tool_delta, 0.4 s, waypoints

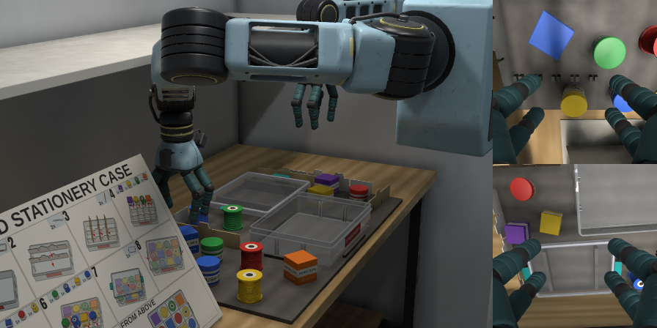R 146 347 1440, 0 100 0, -53 0 -85, 61, tips 19 -39 131, 19 38 131, -19 38 131, -19 -38 131. L -127 456 1189, 1 100 0, 88 -1 -47, 63, tips 19 40 131, 19 -39 131, -19 -39 131, -19 39 131. Base. Camera 580, 0 30 95, 100 1 0

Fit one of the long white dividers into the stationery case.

R505454532501500499486t500506500i500495500m500495500r500505500 L518472500501500500482t500491499i500513499m500513499r500487499 B500500500
